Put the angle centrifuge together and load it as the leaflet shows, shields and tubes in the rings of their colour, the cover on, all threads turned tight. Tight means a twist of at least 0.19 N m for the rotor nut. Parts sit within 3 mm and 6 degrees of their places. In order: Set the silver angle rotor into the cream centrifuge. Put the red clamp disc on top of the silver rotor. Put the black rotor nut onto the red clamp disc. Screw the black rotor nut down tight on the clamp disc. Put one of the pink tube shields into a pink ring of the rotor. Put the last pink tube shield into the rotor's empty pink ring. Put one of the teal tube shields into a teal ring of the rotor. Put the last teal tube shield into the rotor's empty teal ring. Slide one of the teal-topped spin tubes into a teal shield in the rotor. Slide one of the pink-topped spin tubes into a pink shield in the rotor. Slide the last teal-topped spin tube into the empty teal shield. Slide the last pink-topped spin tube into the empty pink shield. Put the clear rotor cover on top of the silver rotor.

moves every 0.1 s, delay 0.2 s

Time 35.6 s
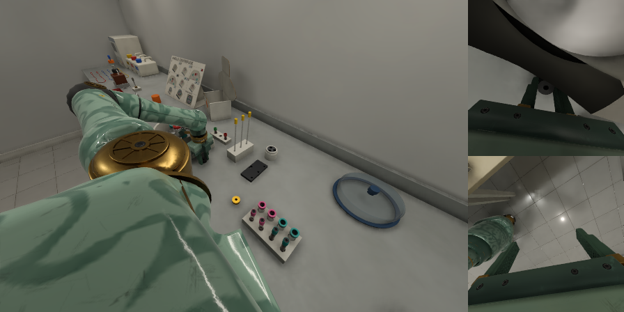C543 R596588088499600500542500409110e600549158 L466631382500600500560500580028e418541340 E565543

L494455509497485496500e490493489
L494451511496482494500e492490490
L492450513495480494500e495489493
L485455517495482495500e498490496
L478463522496484496500e500491499
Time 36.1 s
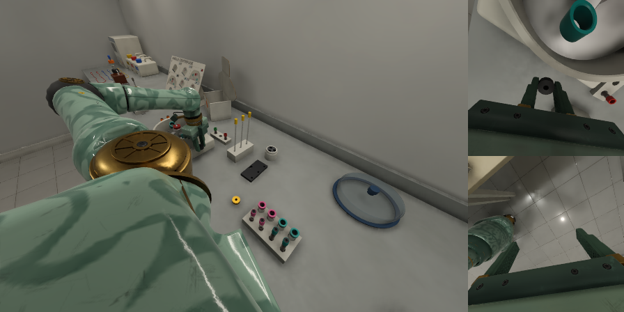C543 R596588088499600500542500409110e600549158 L464609387508600497540500592028e414536335 E565543

L467477527498483500500e503493503
L460489531500482504500e506495506
L457495532501481507500e508497508
L459496530502482508500e509498509
L466497524503485508500e508498508
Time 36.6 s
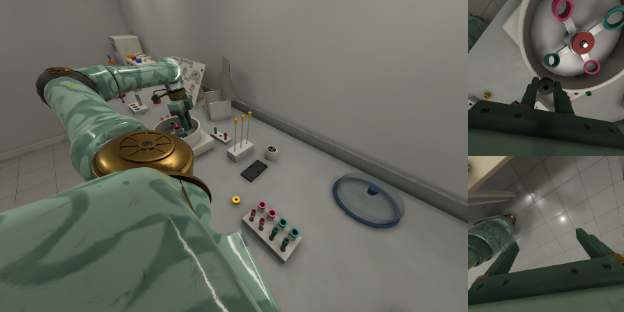C543 R596588088499600500542500409110e600549158 L448595400510599495508504600028e416533337 E565543

L475498518503488506500e507499508
L486499510502494504500e504500504
L495500503501498502500
hold
L500499500
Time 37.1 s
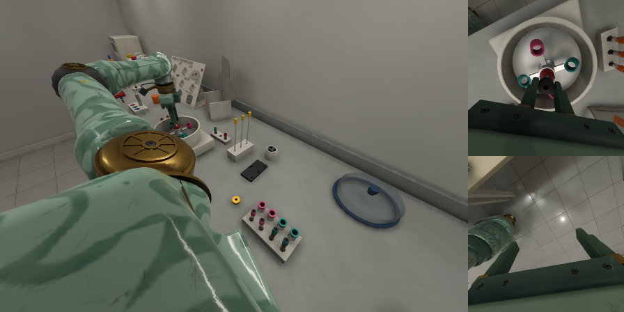C543 R596588088499600500542500409110e600549158 L435594410501600499487501599028e419532340 E565543

L500500500
L500504500
L500508500500500499500
L500508500
L500507500
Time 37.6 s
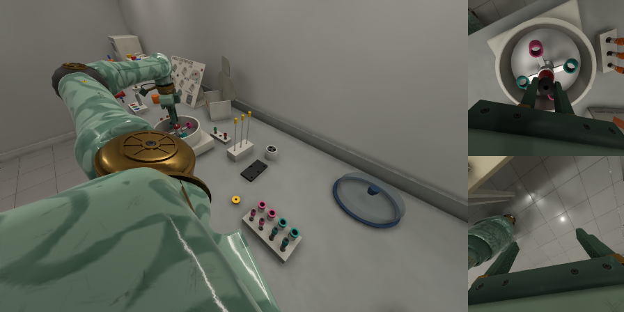C543 R596588088499600500542500409110e600549158 L435595410501600500486500599028e419533340 E565543

L500505500
L500504499
hold
L500501500
L500500500
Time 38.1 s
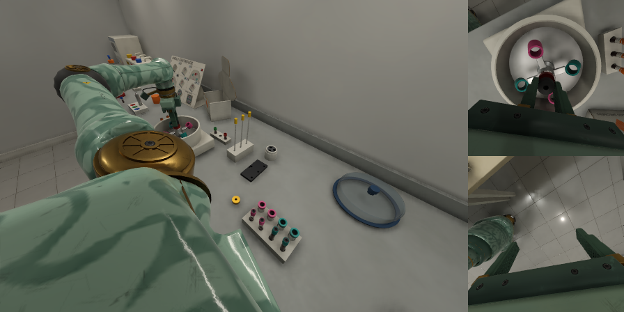C543 R596587088499600500542500409110e600549158 L435598410501600500486500599028e419533340 E565543

hold
L500500500500504500500
L500500500500522500500
L500500500500542500500e498511500
L500500500500552500500
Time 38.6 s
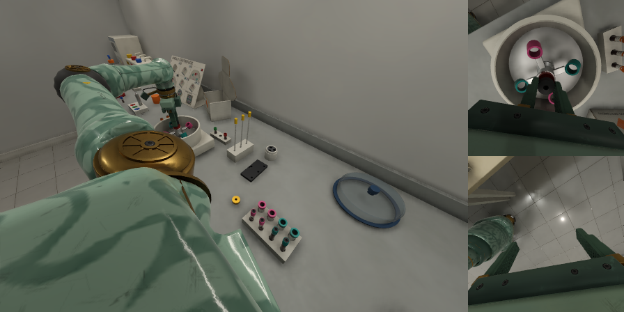C543 R596588088499600500542500409110e600549158 L435598410501600500500500600028e419534340 E565543

L500500500500553500500
L500500500500554500500e499511499
L500500500500554500500
L500500500500553500500e500512501
L500499500500553500500
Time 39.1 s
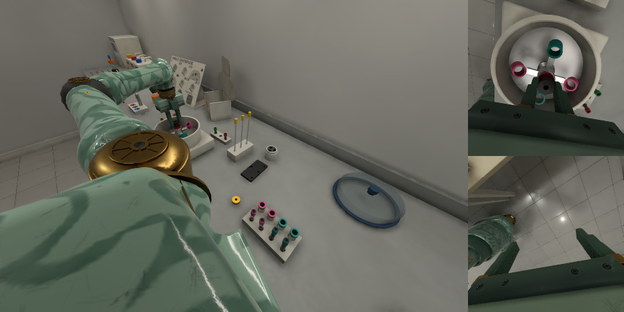C543 R596588088499600500542500409110e600549158 L435598410501600499589499546028e418540340 E565543

L500499500500553500500e501511501
L500499500500553500500
L500499500501554500500
L500499500501553500500e500511499
L499499500500553500500
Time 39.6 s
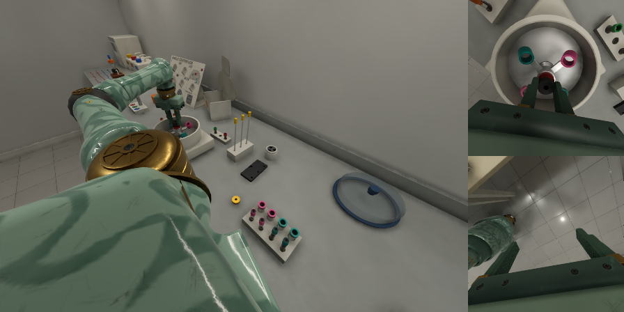C543 R596587088499600500542500409110e600549158 L435598410501600500586499449028e418545340 E565543

L499499500500554500500e501512500
L499499500501553500500
L499499500501553500500e502510501
L499499500501554500500
L500499501501554500500e503512500
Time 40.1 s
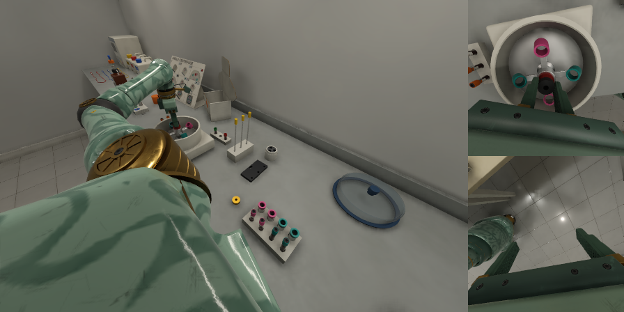C543 R596588088499600500542500409110e600549158 L435599410501600499514499401028e419552340 E565543

L499499501501553500500
L499499501501553500500e503510500
L499499500501553500500
L499499500501553500500e503510500
L499499500501553500500
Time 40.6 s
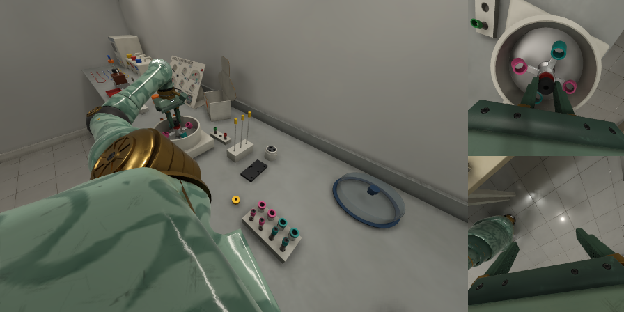C543 R596588088499600500542500409110e600549158 L435599410501600499417500444028e421556340 E565543

L499499500501554500500e505512501
L499499500501553500500
L499499500501549500500e506512501
L499499500501531500500
hold
